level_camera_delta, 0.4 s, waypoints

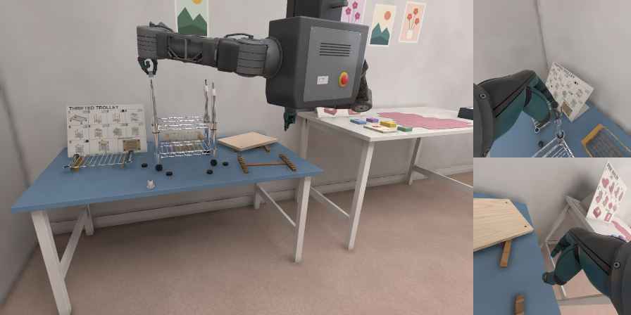R 300 360 1521, -5 100 4, 39 -2 92, 25, tips 15 19 124, 15 75 126, 6 44 74, -10 40 66. L -432 62 1401, 0 90 44, 100 -1 1, 9, tips 15 -29 125, 16 -60 126, 7 -45 63, -10 -44 55. Base. Camera 529, 1 34 94, 100 -2 0

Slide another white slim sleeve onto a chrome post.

R500500500500500500499t500500500i500500500m500500499r500500499 L499511500500500497491t501487497i502513496m500500500r500500500
